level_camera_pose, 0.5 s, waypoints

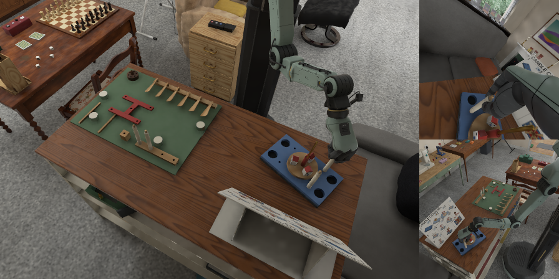R 472 826 504, 1 100 -5, 20 -5 -98, 2, tips 20 43 148, 22 73 150, 8 54 76, -13 51 67. Base. Camera 1851, 2 82 57, 100 -2 0
R618707376501600495520495402002t500500500i500500500m500500500r500500500 B500500500

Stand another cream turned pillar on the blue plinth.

R618709376501600495520495402000t501507498i501494498r500499501
